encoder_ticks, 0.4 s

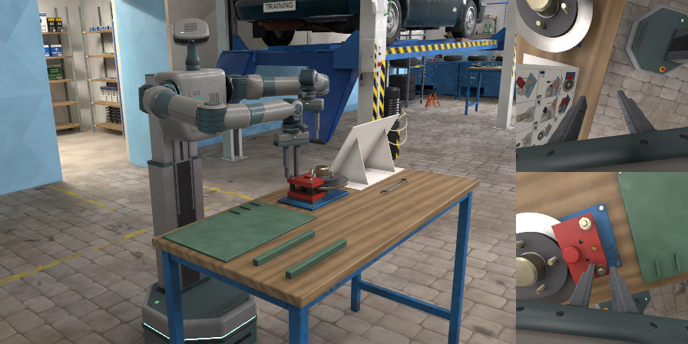R joints 86 14 -89 96 -94 90 -71, 577 20 104, 0 0 -100, -45 -89 0, 28. L joints 84 64 -73 132 96 -100 2, 443 317 190, 0 0 -100, -92 -40 0, 60. Torso joints 740. Base. Camera 1704 -1426 621, -65 72 -27, 75 66 -3
3021,2207,1036,3138,973,3073,1235,28,3008,2776,1217,3554,3138,905,2069,60,740,0,0,2048

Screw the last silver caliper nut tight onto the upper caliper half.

3032,2205,1022,3134,985,3063,541,28,3008,2776,1218,3554,3138,905,2069,60,740,0,0,2048
